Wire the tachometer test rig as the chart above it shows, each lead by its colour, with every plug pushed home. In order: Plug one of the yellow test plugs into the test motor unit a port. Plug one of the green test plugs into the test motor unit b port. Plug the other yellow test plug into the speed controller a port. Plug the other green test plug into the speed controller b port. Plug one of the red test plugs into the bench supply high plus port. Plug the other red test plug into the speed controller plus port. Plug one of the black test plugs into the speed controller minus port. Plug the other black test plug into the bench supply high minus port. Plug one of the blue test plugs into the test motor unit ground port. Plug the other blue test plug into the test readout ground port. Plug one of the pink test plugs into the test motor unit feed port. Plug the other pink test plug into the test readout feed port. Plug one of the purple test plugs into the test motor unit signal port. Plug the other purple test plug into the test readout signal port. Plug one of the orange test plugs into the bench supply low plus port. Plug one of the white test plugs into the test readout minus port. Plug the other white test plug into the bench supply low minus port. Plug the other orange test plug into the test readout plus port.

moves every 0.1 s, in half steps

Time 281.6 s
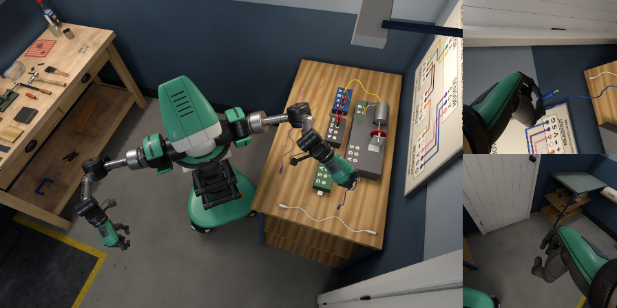C560 R360777319533594511523503403010t518529607i517565608m506544574r490540566l478539559e302775402 L577729356570569517478499597000t517462607i519446609m507455562r490457556l478458551e545744438

L468500452500510500500 B503498525
L467498454498510499500 B503498525
L470500456499510502500 B503497525
L470500456499510502500 B503497525
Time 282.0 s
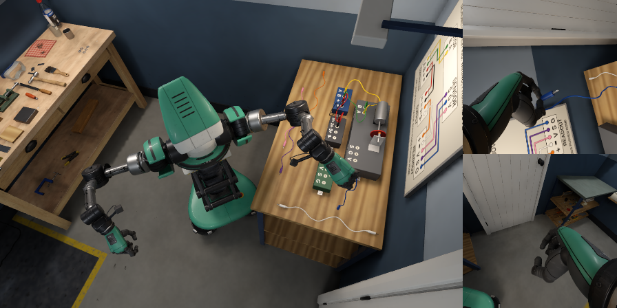C560 R369777313532594513530503405010t518529607i517565608m506544574r490540566l478539559e305775392 L577729356570570517477499597000t517462607i519446609m507455562r490457556l478458551e543742439

L466498455500512500500 B503498526
L467500454500512500500 B503498526
L469500455500510500500 B503497526
L469500455498510499500e488486476 B503497525
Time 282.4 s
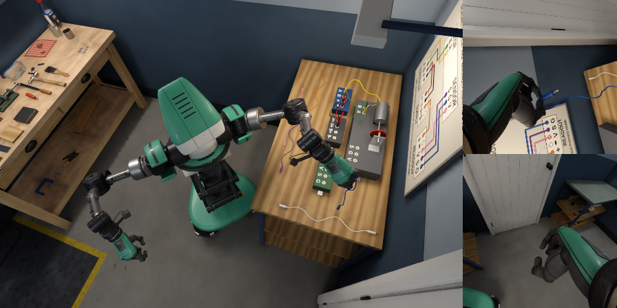C560 R379777308531594515538503407010t518529607i517565608m506544574r490540566l478539559e309775382 L577729356570569517477499597000t517462607i519446609m507455562r490457556l478458551e540741441

L467498454498510499500 B503498525
L469498455500510500500 B503498525
L470502456500510500500 B503497525
L472500457500510500500 B503497524
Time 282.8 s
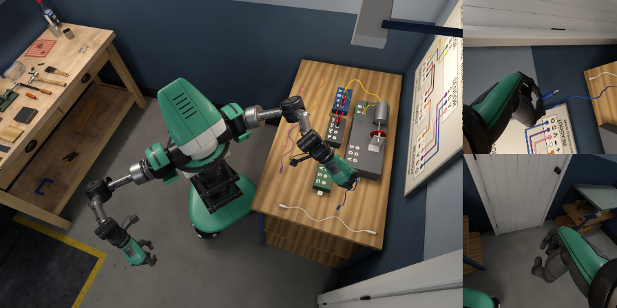C560 R388777305530594517543503410010t518529607i517565608m506544574r490540566l478539559e313775373 L577730356570569517477499597000t517462607i519446609m507455562r490457556l478458551e538738442

L471498459500510500500 B503498523
L471498459500510500500 B503498523
L474500461500510500500 B502498522
L474498464498508499500 B502498521
